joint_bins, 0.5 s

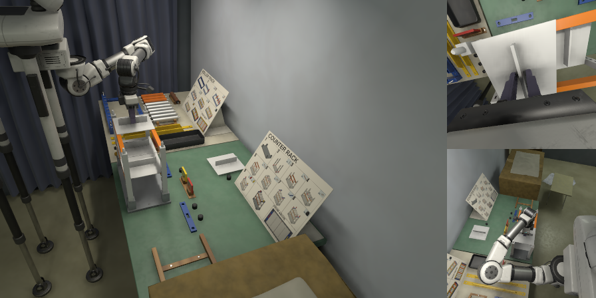R joints -19 108 73 132 65 90 -116, 444 -260 293, 0 0 -100, 1 -100 0, 19. Torso joints 679. Base. Camera 320 -1447 908, 36 76 -55, 92 -39 6

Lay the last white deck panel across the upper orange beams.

124 137 115 95 121 147 157 64 128 128 128 128
